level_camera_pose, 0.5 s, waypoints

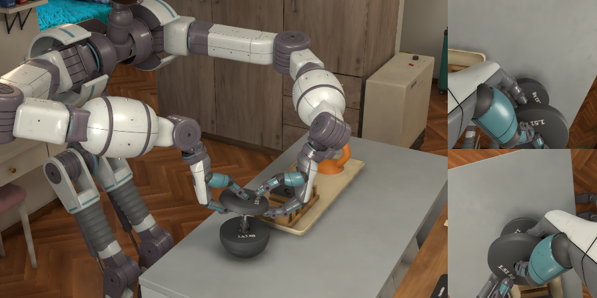R 20 837 1383, 88 44 17, -43 90 -8, 2, tips 23 52 150, 33 72 154, 8 76 155. L 83 851 1390, -94 28 -18, -28 -96 -6, 40, tips 21 -28 153, 30 -89 154, 6 -88 154. Base. Camera 1004, -1 45 89, 100 3 0
R505709596588544517457590492002t500500500i500500500m500500500 L521713598406528482472404494040t500500500i500500500m500500500 B500500500

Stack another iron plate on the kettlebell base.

R505708596588544517457590492000t502523489i498484494m499482492 L519712597406528482472404494032t500494500i500504500m500505500
